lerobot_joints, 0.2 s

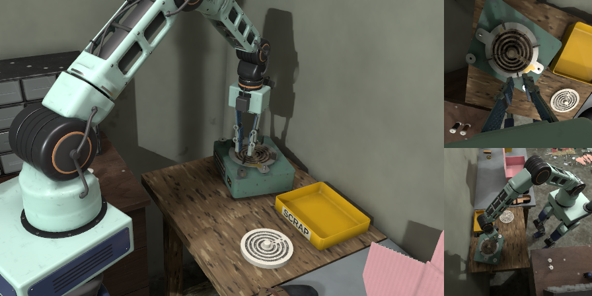R joints 0 47 3 83 -3 50 -8, 608 17 144, 0 0 -100, 21 -98 0, 25. Torso joints 428. Base. Camera -310 -622 792, 68 53 -51, 64 -77 5
{"j1.pos": 0.4, "j2.pos": 47.3, "j3.pos": 3.3, "j4.pos": 82.6, "j5.pos": -3.0, "j6.pos": 50.2, "j7.pos": -8.2, "grip.pos": 18, "t1.pos": 428.1, "forward.pos": 0.0, "left.pos": 0.0, "turn_left.pos": 0.0}

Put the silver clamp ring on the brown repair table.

{"j1.pos": 0.4, "j2.pos": 48.4, "j3.pos": 3.2, "j4.pos": 82.9, "j5.pos": -3.1, "j6.pos": 48.8, "j7.pos": -8.1, "grip.pos": 16, "t1.pos": 428.1, "forward.pos": -0.2, "left.pos": -0.1, "turn_left.pos": 0.0}
